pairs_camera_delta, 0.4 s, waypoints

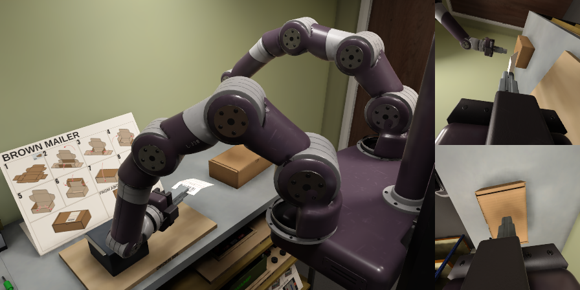R 54 -20 1198, 1 87 49, -75 -31 58, 0. L -98 129 926, 51 -38 77, 2 90 43, 0. Base. Camera 682, -3 -89 -46

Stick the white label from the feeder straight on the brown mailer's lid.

R: position x=+33 y=-38 z=+73 rotation rx=+2.5 ry=-1.0 rz=+1.9 grip=+1 | L: position x=+74 y=-47 z=+91 rotation rx=-1.7 ry=-25.1 rz=-12.9 grip=-1 | base forward=+0 left=+0 turn_left=+0.0
